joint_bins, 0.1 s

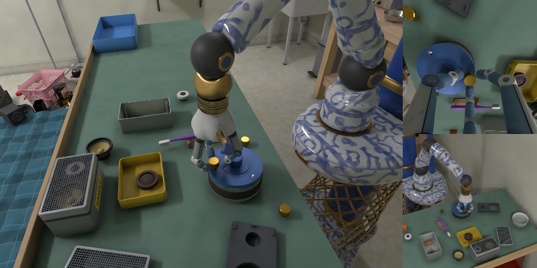R joints 6 26 20 94 -9 61 53, 528 79 973, 1 1 -100, 81 -59 0, 29, tips 0 -22 146, 19 11 146, -20 11 146. Torso joints 498. Base. Camera 684 469 1413, -24 -72 -65, -94 35 -4

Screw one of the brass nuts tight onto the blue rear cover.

134 129 136 128 124 129 87 55 128 127 129 129 129 129 128 128 128 128 128 128 128
